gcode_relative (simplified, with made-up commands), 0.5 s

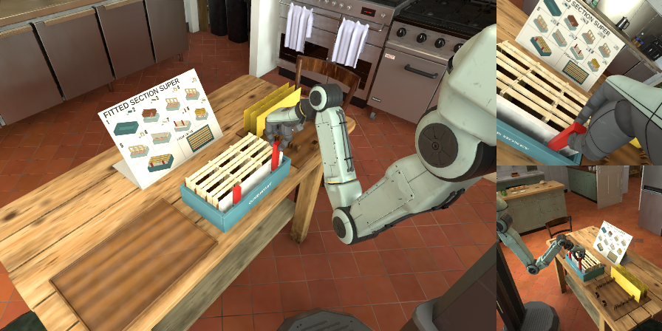R 569 77 188, 2 1 -100, 88 48 2, 3, tips 19 40 148, 21 71 150, 8 54 76, -13 51 67. Base. Camera -170 447 871, 68 -25 -69, -32 -95 2

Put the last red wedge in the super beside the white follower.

G91 G1 X0.7 Y0.7 Z-14.5 A0.0 B-0.5 C-0.5 S0.0
